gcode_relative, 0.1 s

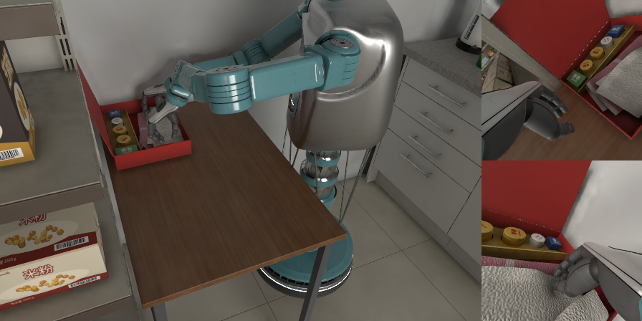R 670 -61 38, 24 17 -96, 95 -25 19, 4, tips 13 36 124, 21 56 125, 4 56 125. L 524 203 132, -16 -6 -99, -92 -35 17, 22, tips 15 -28 125, 21 -66 126, 4 -66 126. Base. Camera 222 1132 827, 6 -77 -63, -99 -11 4

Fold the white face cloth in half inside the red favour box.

T1 G91 G1 X0.0 Y0.0 Z0.0 A0.0 B0.0 C0.0 S0.0
T1 M100 (thumb) 0.1 4.0 -1.9
T1 M100 (index) 0.0 -2.0 -1.0
T1 M100 (middle) 0.0 -1.0 -0.9
